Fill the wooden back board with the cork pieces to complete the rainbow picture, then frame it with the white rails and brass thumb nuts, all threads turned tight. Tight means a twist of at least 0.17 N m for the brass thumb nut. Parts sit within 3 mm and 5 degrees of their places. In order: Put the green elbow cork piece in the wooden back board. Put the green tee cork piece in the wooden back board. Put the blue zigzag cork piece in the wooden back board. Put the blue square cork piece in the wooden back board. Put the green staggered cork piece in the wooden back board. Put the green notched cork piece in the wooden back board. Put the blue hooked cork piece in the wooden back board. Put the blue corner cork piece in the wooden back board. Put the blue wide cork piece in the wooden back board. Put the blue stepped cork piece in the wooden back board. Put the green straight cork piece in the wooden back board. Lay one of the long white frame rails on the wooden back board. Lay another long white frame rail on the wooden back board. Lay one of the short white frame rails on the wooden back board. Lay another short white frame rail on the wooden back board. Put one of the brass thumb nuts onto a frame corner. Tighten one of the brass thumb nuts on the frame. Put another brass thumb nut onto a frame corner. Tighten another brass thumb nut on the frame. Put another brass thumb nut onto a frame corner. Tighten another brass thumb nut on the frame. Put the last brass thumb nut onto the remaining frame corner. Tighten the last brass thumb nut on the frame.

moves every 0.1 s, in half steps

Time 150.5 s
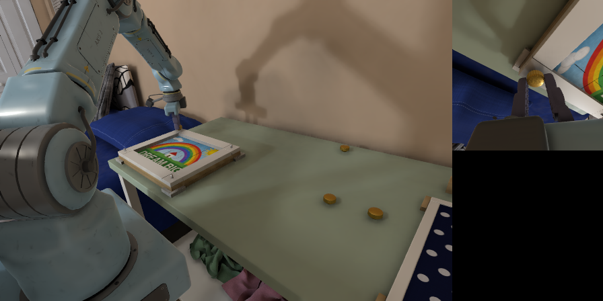C525 R447574470500600500506500400023e436476404

R511498500500610500500
R510498497500610500500
R510498495500608500500
R508498494500608500500
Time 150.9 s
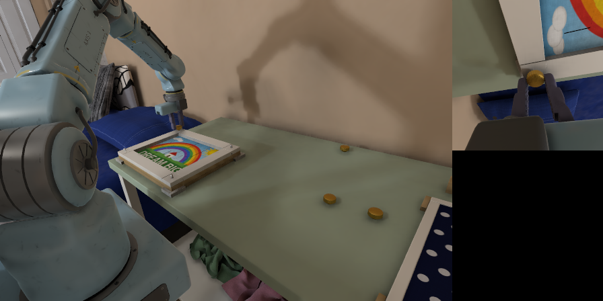C525 R450574470500600500423500436023e428478405

R507498492500608500500
R505498493501588498500
R504498495500564500500
R503498497500516500500
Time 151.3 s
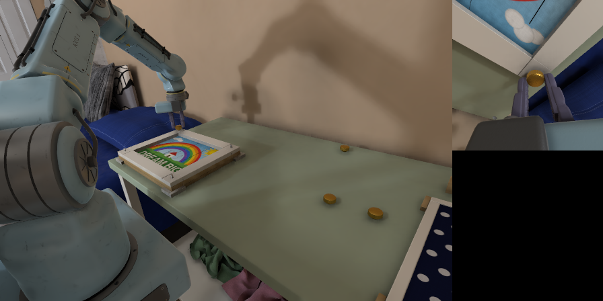C525 R451574468500600499400500498023e422480405

R503498499500466500510
R501500503500426500507e535486495
R499500508500400500500
R496500511500390500500
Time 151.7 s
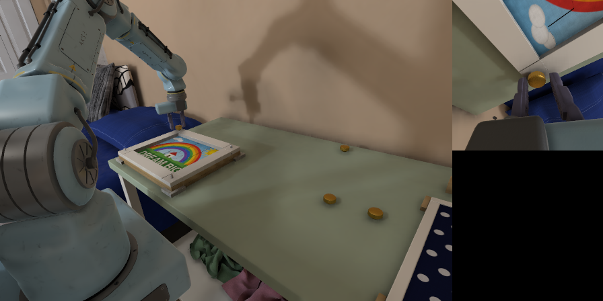C525 R451574468500600500408500461031e428477405

R492500510500392500500
R489500507500390500500
R487500506500390500500
R489500502500392500500
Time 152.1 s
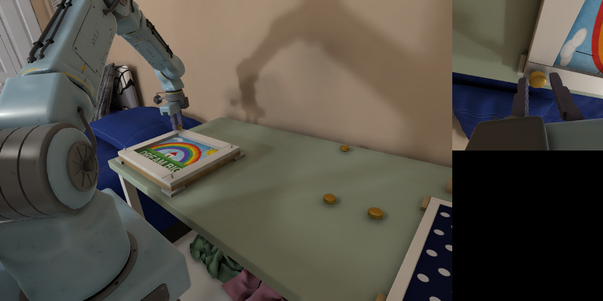C525 R449574471500600500478500402030e435476404

R487500500500392500500
R486500497500392500500
R487500495498392499500
R490500492498390499500
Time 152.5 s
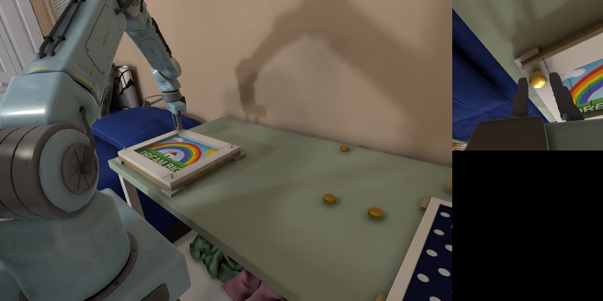C525 R446574470500600501549500413030e442475403

R491500488500392500500
R494500487500392500500
R496500488500392500500
R500500487500390500500
